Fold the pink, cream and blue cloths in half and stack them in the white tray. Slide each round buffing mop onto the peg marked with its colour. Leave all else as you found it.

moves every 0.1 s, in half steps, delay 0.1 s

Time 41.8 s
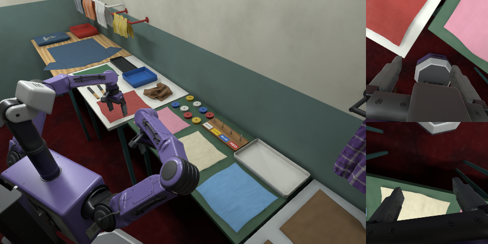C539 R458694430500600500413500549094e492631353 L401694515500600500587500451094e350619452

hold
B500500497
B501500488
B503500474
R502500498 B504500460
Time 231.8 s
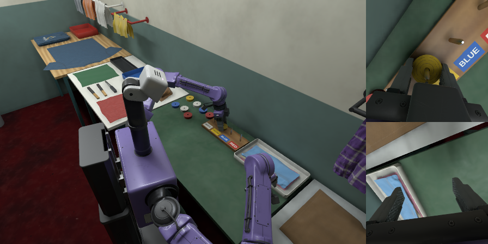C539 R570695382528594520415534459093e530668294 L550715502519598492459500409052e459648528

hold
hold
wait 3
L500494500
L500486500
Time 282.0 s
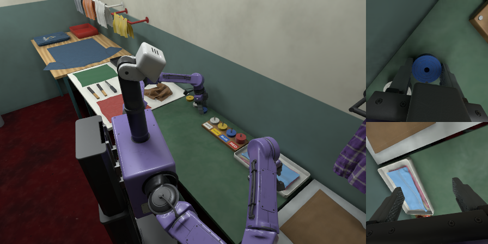C539 R570678382528594520415534459093e530651294 L525720549519598492463500407054e434652536

L500494500
L500488500
L500474500
L500462500
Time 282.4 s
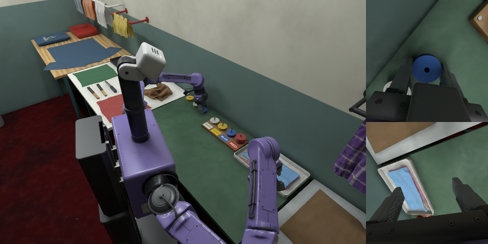C539 R570678382528594520415534459093e530651294 L525719549519598492463500407054e434652536

L500446498
L501434492
L509426473
L520424449e510486499
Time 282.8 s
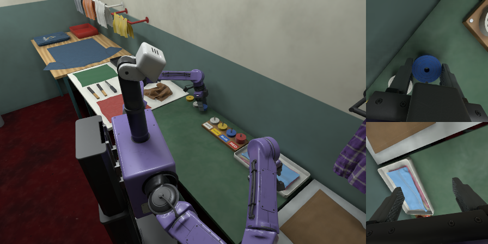C539 R570678382528594520415534459093e530651294 L525712549519598492463500407054e433651536

L534432426
L546446406500502500500
L554460395
L560468391500504500500
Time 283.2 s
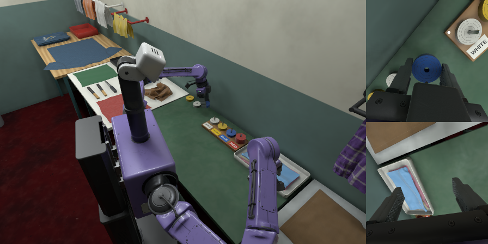C539 R570678382528594520415534459093e530651294 L528703542519598492463500407054e435648535

L562478388
L564484388
L566490386498502500500
L566494388498504500500e580462477
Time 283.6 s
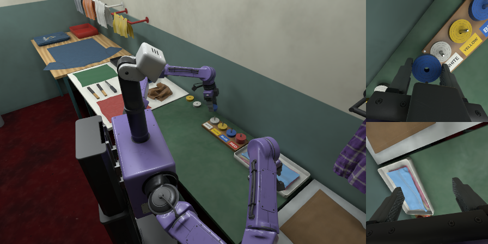C539 R570678382528594520415534459093e530651294 L537698526519598493461501408054e444640534

L564498390e581466473
L562502394e581474471
L557506403
L552508412
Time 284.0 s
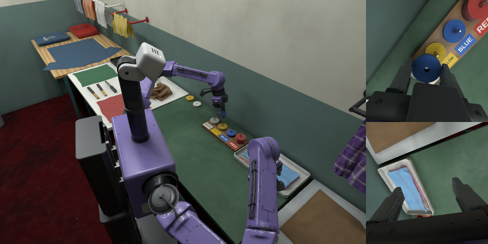C539 R570678382528594520415534459093e530651294 L548697507518598492460500408054e457634530

L546510424
L539512435
L530512448
L524514459
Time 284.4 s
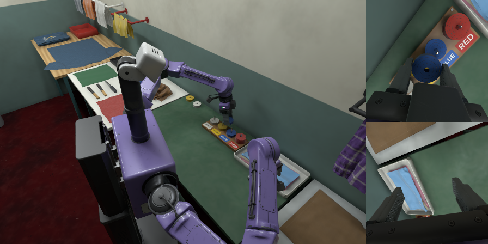C539 R570678382528594520415534459093e530651294 L556699494518598492460500409054e467631525

L517512472
L512512481
hold
hold
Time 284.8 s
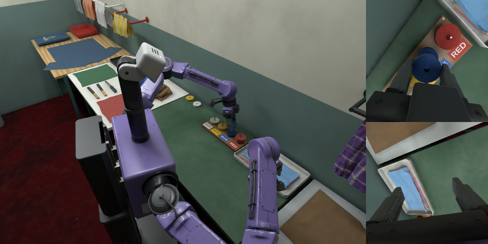C539 R570678382528594520415534459093e530651294 L559700489518598492460500409054e472631522

hold
hold
L500502500
L500506500
L500508500
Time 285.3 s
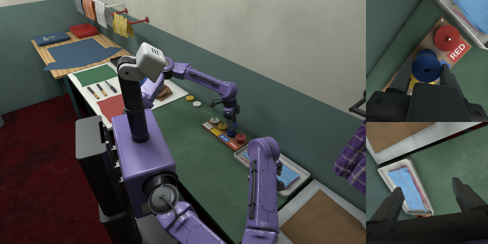C539 R570678382528594520415534459093e530651294 L560701488519598491460500409054e472631522

L500510500
L500512498
L500514498e502512504
L500518500
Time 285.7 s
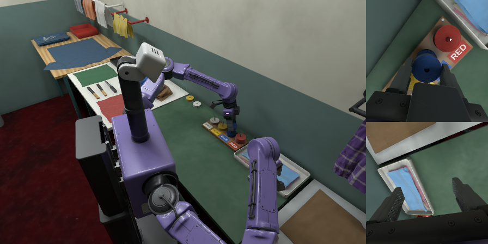C539 R570678382528594520415534459093e530651294 L560703488519598491460500409054e473631522

L500520500
L500524500
L500526500
L498528500
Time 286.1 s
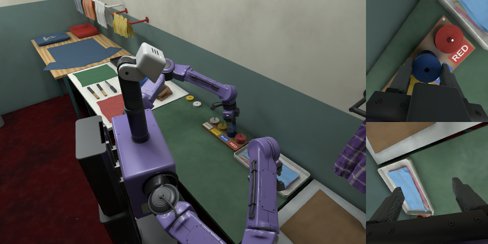C539 R570678382528594520415534459093e530651294 L560705488519598491460500409054e473633523

L500528500
L500524500
L500518500
hold
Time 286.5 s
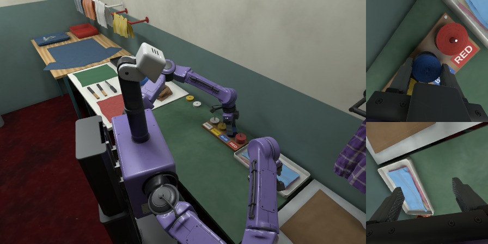C539 R570678382528594520415534459093e530651294 L560710488519598491459500409054e474634523

hold
hold
L500502500
hold
hold
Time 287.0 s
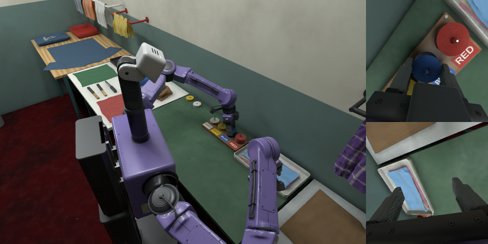C539 R570678382528594520415534459093e530651294 L560711488519598491460500409054e474635523

L500500500500500500512
hold
hold
hold
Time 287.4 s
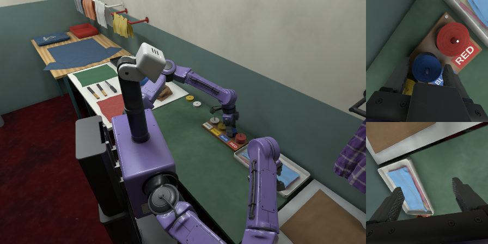C539 R570678382528594520415534459093e530651294 L560711488519598491460500409066e474635523

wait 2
L500494500
L500486500
L500470500
L498458502
L490446517
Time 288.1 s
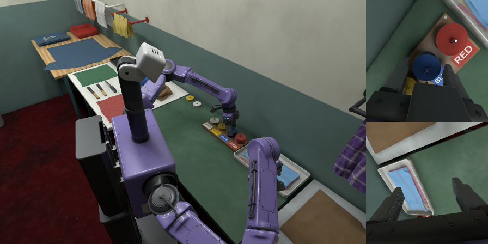C539 R570678382528594520415534459093e530651294 L560710488519598491459500409066e474634523

L480444535e462490516
L467448560e445496526
L455456582500498500500e432510536
L447466599500488500500
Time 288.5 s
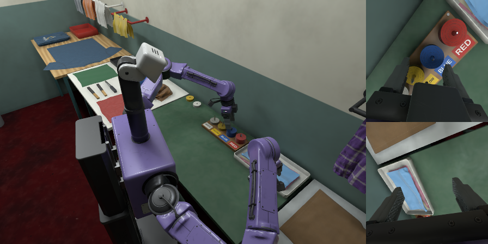C539 R570678381528594520415534459093e530651294 L557701493519598491460500409066e469632524

L442476605500478500500
L438484610500470500500
L438490612500466502500
L438494612500464502500
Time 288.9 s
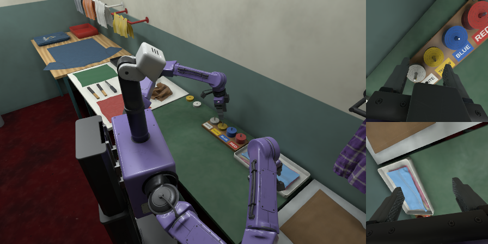C539 R570678382528594520415534459093e530651294 L549697507520598493467500405066e457634530

L438498612500462502500e424532521
L438502612502462500500e426538519
L438504612502462500500e429542516
L438508614502462500500e437544513
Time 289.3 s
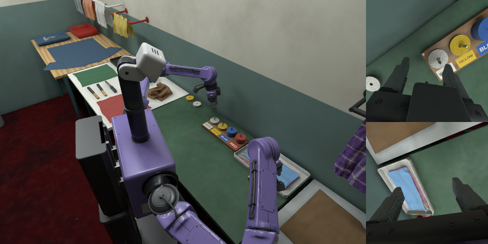C539 R570678382528594520415534459093e530651294 L539696526521598497488500401066e445638533

L438512612500462502500
L438518612500464502500
L438522610500466502500
L440528608502472500500
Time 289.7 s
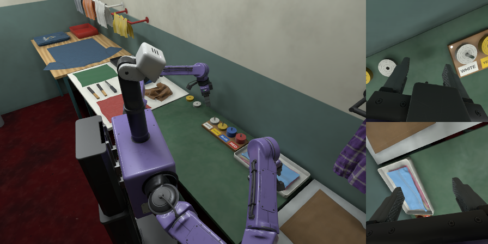C539 R570678382528594520415534459093e530651294 L529698543521598501508500400066e435645535

L443534601502480500500
L448542592502488500500
L455548580
L463556563
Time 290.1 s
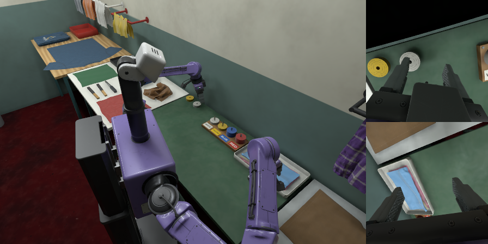C539 R570678382528594520415534459093e530651294 L521703558521598504519500402066e429651535

L473560547
L485560528
L492558515
L496552504
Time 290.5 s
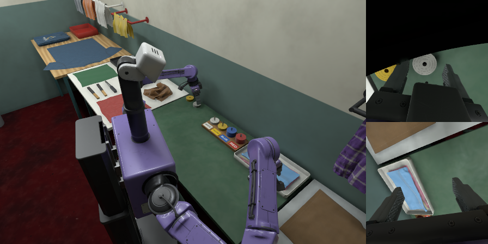C539 R570678382528594520415534459093e530651294 L517711565521598504519500402066e426654535

L498542500500500500497
L500530500500500500496
L500520500
L500512500500500500497
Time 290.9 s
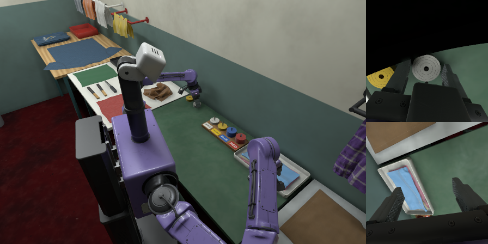C539 R570678382528594520415534459093e530651294 L517719566520598504519500402062e427655535

hold
hold
L500500500500500500497
hold
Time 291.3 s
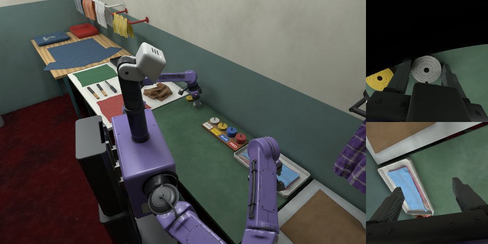C539 R570678382528594520415534459093e530651294 L516720566520598504519500402056e427655535

L500500500500500500497
hold
hold
hold
L500494500
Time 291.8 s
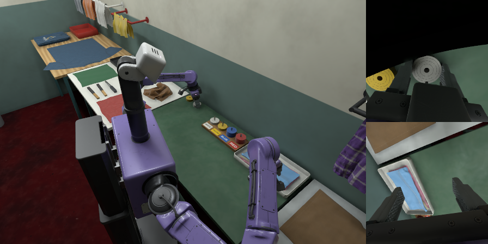C539 R570678382528594520415534459093e530651294 L516720566520598504519500402054e427655535

L500488500
L500476500
L500466498
L499452494
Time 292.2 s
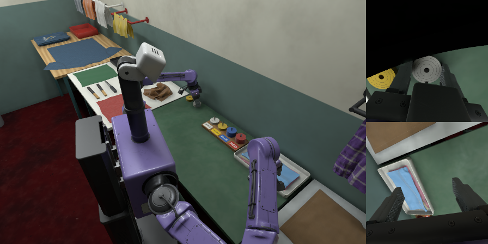C539 R570678382528594520415534459093e530651294 L516718566520598504519500402054e427655535

L501440488
L507434471500504500500
L515430452500510500500
L526434429500518500500
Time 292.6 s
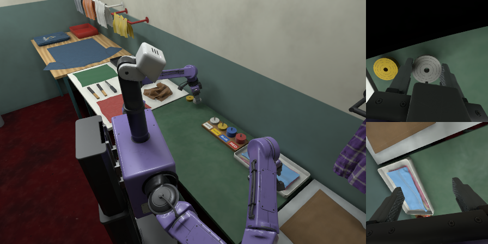C539 R570678382528594520415534459093e530651294 L517711565520598504519500402054e426655535

L536442413500524500500
L543452400500530500500
L548462394500532500500
L550472390500534500500
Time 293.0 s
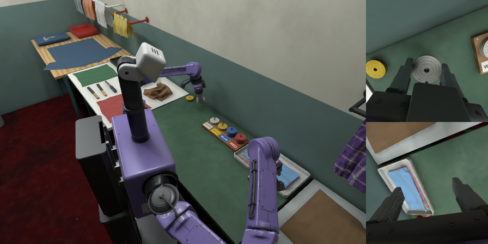C539 R570678382528594520415534459093e530651294 L522701551521598502506501400054e428651535

L552480389500532500500e544462499
L550488394500528500500
L549494400498524500500
L546500408
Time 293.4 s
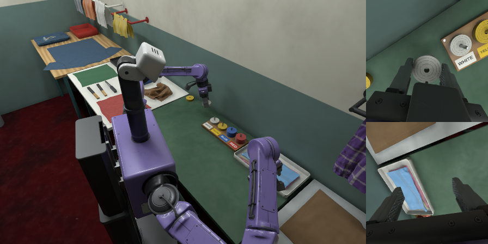C539 R570678382528594520415534459093e530651294 L530697535521598499490501401054e434645535

L541504417
L536508427
L531512438
L525514451
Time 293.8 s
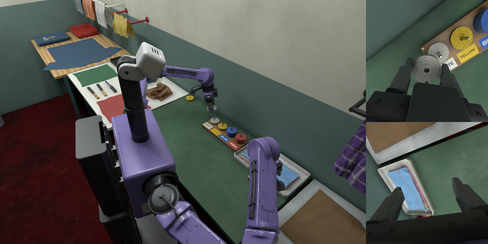C539 R570678382528594520415534459093e530650294 L536698523520598497485500401054e441640534

L518516462
L511516477
L508512485
L503508494
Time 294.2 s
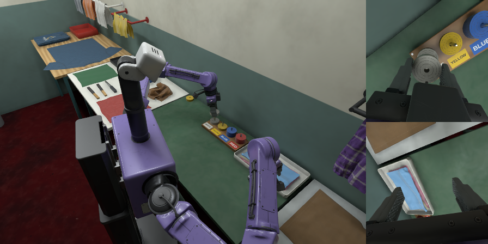C539 R570678382528594520415534459093e530650294 L539700516520598497485500401054e446637533

hold
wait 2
L500502500
L502506498
L502508498
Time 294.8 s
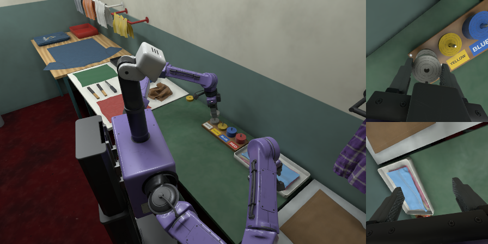C539 R570678382528594520415534459093e530650294 L540701516521598497485500401054e446637533

L502510498
L500512500
L500514500
L500518500e498514504
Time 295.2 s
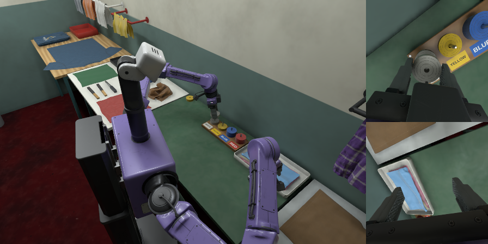C539 R570678382528594520415534459093e530650294 L540703515521598497485500401054e447638533

L500520500e500514504
L500524500
L498526500
L500528500
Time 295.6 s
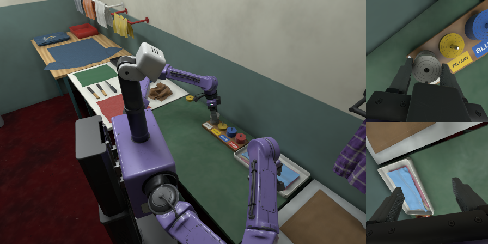C539 R570678382528594520415534459093e530651294 L540706515521598497485500401054e447639533

L500528500
L500524500
L500518500
hold
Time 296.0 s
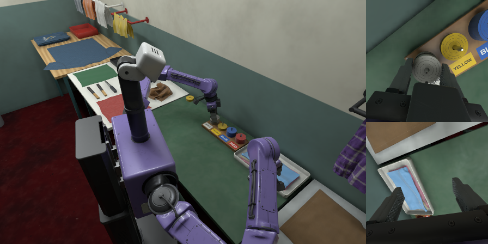C539 R570678382528594520415534459093e530651294 L540710515521598497485500401054e448640534

hold
hold
hold
L500500500500500500512
hold
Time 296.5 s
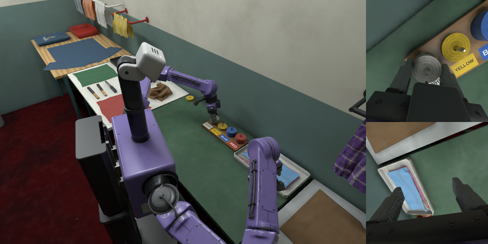C539 R570678382528594520415534459093e530651294 L540711515521598497485500401054e448641534

hold
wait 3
L500494500
L500486500
L500472500
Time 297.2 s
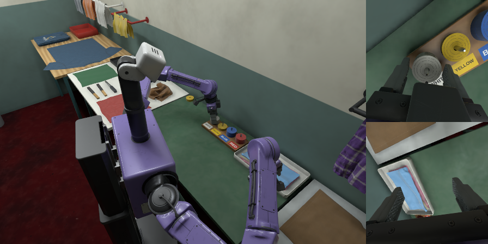C539 R570678382528594520415534459093e530651294 L540711515521598497485500401066e448641534

L498460502
L492448515
L484442532
L470446558500498500500
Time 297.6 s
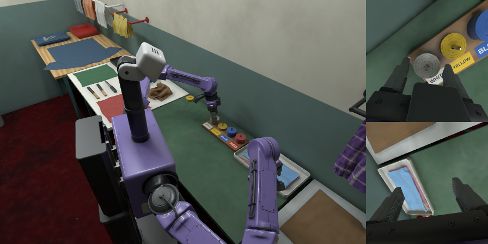C539 R570678382528594520415534459093e530651294 L540706516521598497485500401066e447639533

L461454579500492500500
L451466598500482500500
L448476607500470500500
L444484611500462502500e444542506
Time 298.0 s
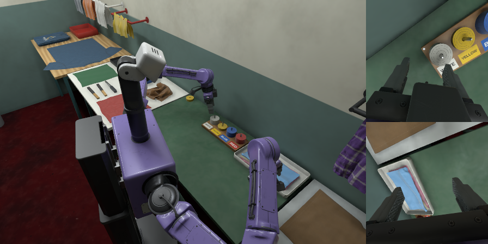C539 R570678382528594520415534459093e530651294 L536699524521598497487500401066e439641534

L444490613500456502500
L443496615500454502500
L443500615502454500500
L443506615502454500500
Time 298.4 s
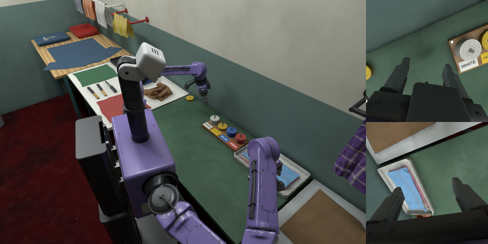C539 R570678382528594520415534459093e530651294 L527696541521598501506500400066e431647535

L442510613500454500500
L442516613500454502500
L444522613500456502500
L446530609500462502500
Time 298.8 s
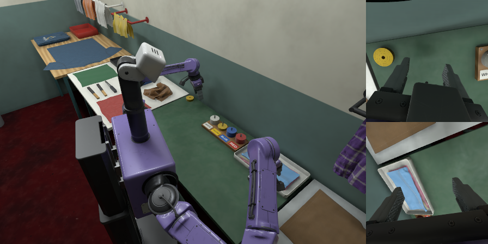C539 R570678382528594520415534459093e530651294 L518697560520598506532499405066e426653535

L449536602502470500500
L454544592502480500500
L459550579
L469558560
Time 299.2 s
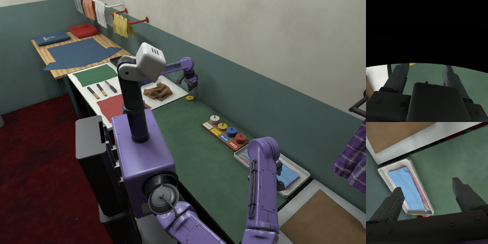C539 R570678382528594520415534459093e530651294 L510702576518598510548500413066e424655535

L477562543
L487562524
L493558513
L498548504
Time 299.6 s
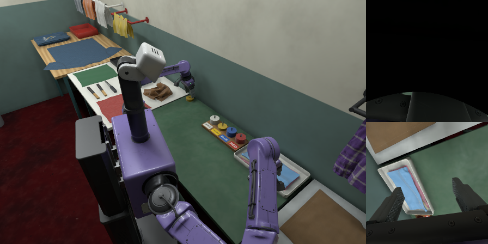C539 R570678382528594520415534459093e530651294 L505711584518598510550500413066e424657535

L500540502500500500497
L500530500500500500496
L500520500
L500512498500500500497
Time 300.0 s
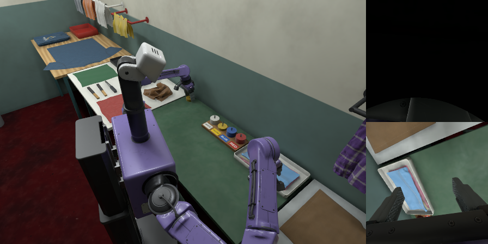C539 R570678382528594520415534459093e530651294 L505718585518598510550500414062e424657535

hold
hold
L500500500500500500497
hold
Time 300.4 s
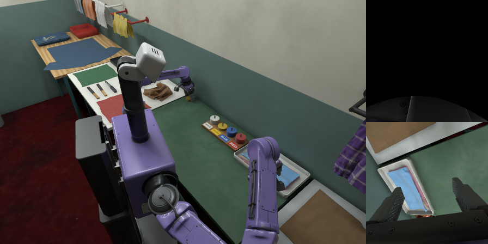C539 R570678382528594520415534459093e530651294 L505720585518598511550500414059e424657535

L500500500500500500497
hold
hold
hold
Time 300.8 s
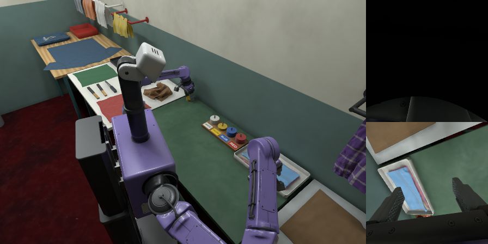C539 R570678382528594520415534459093e530651294 L505720585518598511550500414054e424657535

L500494500
L500488500
L500474500
L500462498
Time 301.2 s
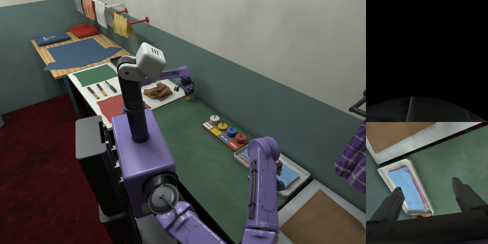C539 R570678382528594520415534459093e530651294 L505720585518598511550500414054e424657535

L501446490
L502436480
L511434456500506500500
L523436435500512500500
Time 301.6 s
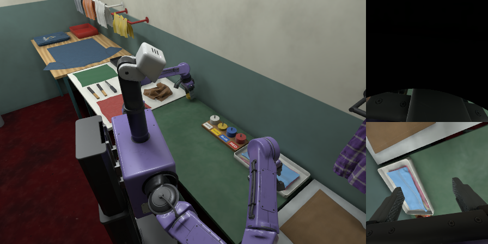C539 R570678382528594520415534459093e530651294 L505713584518598511550500413054e423657535

L536442413500524500500
L547452398500532500500
L554460391500540500500
L560468387500542500500
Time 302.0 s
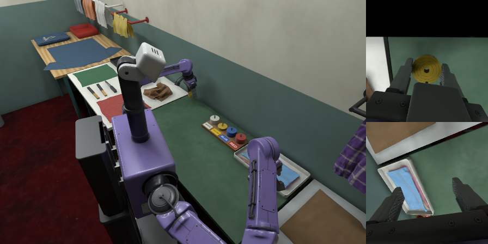C539 R570678382528594520415534459093e530651294 L510703573519598509542500409054e422657535

L562474386498544500500
L563480384498544500500
L563484384498544500500
L563488384500542500500
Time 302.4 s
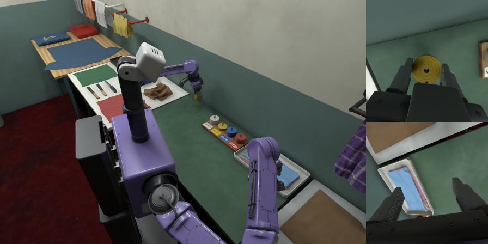C539 R570678382528594520415534459093e530651294 L519699555521598505521500402054e426652535

L563490384500542500500e554458500
L565492384500544500500e558456497
L565496384498544500500
L565498384498544500500
